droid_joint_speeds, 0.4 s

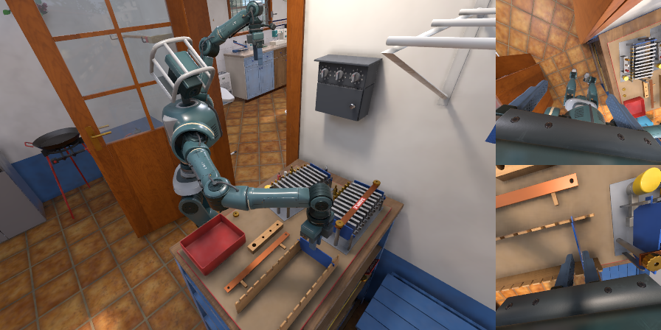R joints 69 76 -61 60 -98 95 38, 421 -630 1015, 1 1 -100, 82 57 1, 17. L joints 160 9 -135 54 -23 115 -148, 395 131 1448, 0 0 -100, 0 -100 0, 110. Torso joints 450. Base. Camera 193 -1086 1683, 7 82 -57, 99 -14 -9

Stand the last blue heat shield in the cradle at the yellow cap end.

[-0.02, -0.03, -0.19, -0.03, 0.05, -0.19, 0.02, 0.85, 0.00, 0.00, 0.00, 0.00, 0.00, 0.00, 0.00, 0.00, -0.001, 0.000, 0.000, 0.000]
